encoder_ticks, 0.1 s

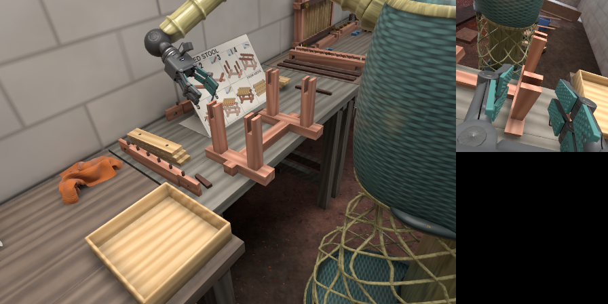R joints 117 23 48 89 -9 -91 -123, 640 -23 1043, -79 29 -54, 34 94 0, 62. Torso joints 620. Base. Camera 199 738 1438, 37 -72 -59, -92 -38 -10
3384,2313,2595,3065,1945,1015,645,62,620,0,0,2048

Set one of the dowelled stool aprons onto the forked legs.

3430,2345,2584,3075,1948,1036,682,62,620,0,0,2048
